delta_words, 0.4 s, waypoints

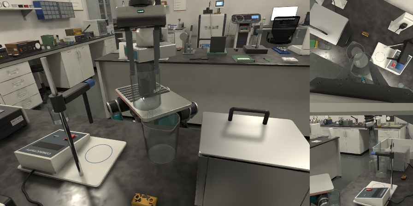R -36 148 504, 0 98 -20, -100 0 -3, 58. Camera 433, -2 45 89, 100 5 0

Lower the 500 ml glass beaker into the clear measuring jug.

R right 40 down 9 near 43 tipnear 1 ccw 3 tipright 1 open 6
